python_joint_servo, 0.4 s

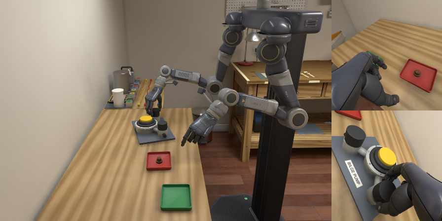R joints 28 22 -17 82 35 -79 -51, 520 -225 79, 0 0 -100, 75 66 0, 57, tips 15 11 124, 24 82 125, 7 83 125, -10 40 65, -21 39 59. L joints -34 -19 37 123 0 -64 58, 420 251 143, 34 -33 -88, -70 -71 0, 47, tips 16 -4 124, 16 -89 126, 6 -43 74, -10 -40 65, -21 -39 59. Torso joints 729. Base. Camera 630 1219 692, -11 -92 -39, -99 13 -3
right.servo_j([0.492, 0.378, -0.302, 1.427, 0.611, -1.376, -0.896])
right.gripper.move(0.057)
right.move_thumb(0.015, 0.011, 0.124)
right.move_index(0.024, 0.082, 0.125)
right.move_middle(0.007, 0.083, 0.125)
right.move_ring(-0.010, 0.040, 0.065)
right.move_little(-0.021, 0.039, 0.059)
left.servo_j([-0.586, -0.329, 0.642, 2.148, -0.003, -1.110, 1.007])
left.gripper.move(0.047)
left.move_thumb(0.016, -0.004, 0.124)
left.move_index(0.016, -0.089, 0.126)
left.move_middle(0.006, -0.043, 0.074)
left.move_ring(-0.010, -0.040, 0.065)
left.move_little(-0.021, -0.039, 0.059)
torso.move(0.729)
base.move(0.000, 0.000, 0.000)

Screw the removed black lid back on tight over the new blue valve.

right.servo_j([0.459, 0.747, -0.416, 0.907, 0.914, -1.743, -1.744])
right.move_middle(0.007, 0.084, 0.125)
left.servo_j([-0.585, -0.331, 0.641, 2.149, -0.003, -1.109, 1.008])
left.move_thumb(0.015, -0.004, 0.125)
left.move_middle(0.006, -0.044, 0.074)
left.move_ring(-0.010, -0.040, 0.066)
left.move_little(-0.021, -0.039, 0.058)
